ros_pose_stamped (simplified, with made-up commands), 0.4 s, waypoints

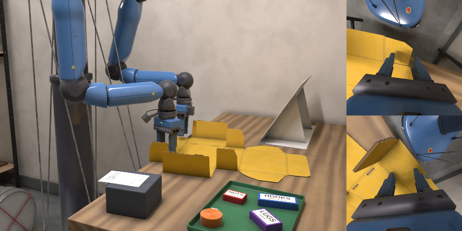R 318 -14 27, 0 0 -100, -93 38 0, 50. L 284 222 31, 1 -9 -100, -14 99 -9, 50. Base. Camera 851 -1165 454, -39 89 -23, 91 41 1
right_pose: {position: {x: 0.3175, y: -0.0142, z: 0.0272}, orientation: {x: -0.558, y: 0.830, z: -0.001, w: 0.000}}
right_gripper: {position: 0.0501}
left_pose: {position: {x: 0.2839, y: 0.2222, z: 0.0307}, orientation: {x: -0.069, y: 0.997, z: -0.045, w: 0.003}}
left_gripper: {position: 0.0502}
base: {forward: 0.0000, left: 0.0000, turn_left: 0.000}

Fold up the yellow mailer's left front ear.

right_pose: {position: {x: 0.3178, y: -0.0147, z: 0.0041}, orientation: {x: -0.558, y: 0.830, z: -0.001, w: 0.000}}
left_pose: {position: {x: 0.2844, y: 0.2195, z: 0.0152}, orientation: {x: -0.069, y: 0.997, z: -0.044, w: 0.003}}
base: {forward: 0.0001, left: 0.0001, turn_left: 0.000}
